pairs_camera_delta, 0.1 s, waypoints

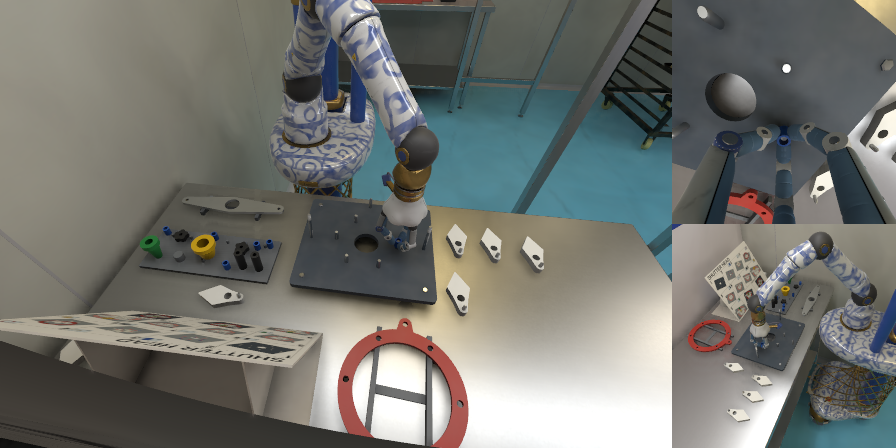R 147 39 720, 2 68 74, 98 12 -14, 10, tips 0 -14 146, 11 7 146, -11 6 146. Base. Camera 620, -1 -68 -73

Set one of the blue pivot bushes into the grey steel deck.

position x=+0 y=+6 z=+7 grip=-10 thumb thumb_x=+0 thumb_y=+9 thumb_z=-4 index index_x=-11 index_y=-6 index_z=-6 middle middle_x=+10 middle_y=-6 middle_z=-6 | base forward=+0 left=+0 turn_left=+0.0
